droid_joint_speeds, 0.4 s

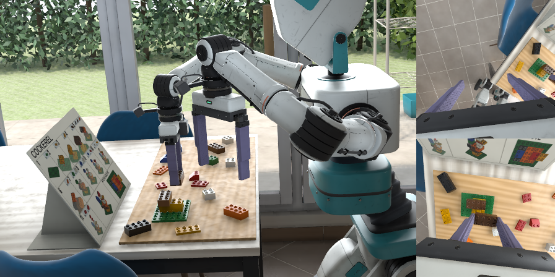R joints 113 11 -110 75 -64 83 64, 509 -43 103, -1 -1 -100, -11 -99 1, 63. L joints 122 58 -86 104 -64 115 -90, 379 295 247, -1 1 -100, 62 -78 -1, 128. Torso joints 227. Base. Camera 387 1606 733, 1 -95 -30, -100 1 -7

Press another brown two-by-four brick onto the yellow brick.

[-0.09, -0.22, 0.02, -0.18, -0.02, -0.03, -0.01, 0.59, 0.00, 0.00, 0.00, 0.00, 0.00, 0.00, 0.00, 0.00, 0.000, 0.000, 0.000, 0.000]
